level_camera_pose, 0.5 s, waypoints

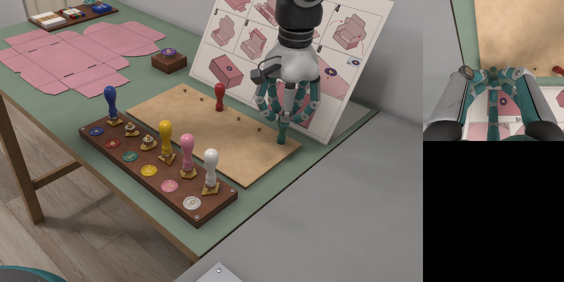R 147 447 676, 0 100 0, 15 0 99, 34, tips 0 -25 147, 24 -8 146, 15 20 146, -15 20 147, -23 -8 146. Camera 527, 1 61 79, 100 -1 0
R537612419500600500515500599034t500500500i500500500m500500500r500500500l500500500

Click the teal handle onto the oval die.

R537614419500600500515500599017t500510500i492503500m495493500r505493500l508503500
